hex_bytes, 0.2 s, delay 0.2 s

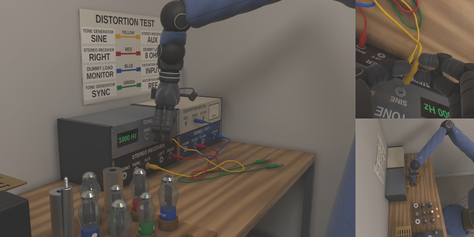R -38 277 1078, -8 100 4, -17 2 -99, 6, tips 0 -17 158, 15 14 160, -15 8 162. Base. Camera 403, 0 19 98, 100 0 0

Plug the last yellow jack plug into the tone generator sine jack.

7E37F8807800800800FFF800800800800800800800800800800800800
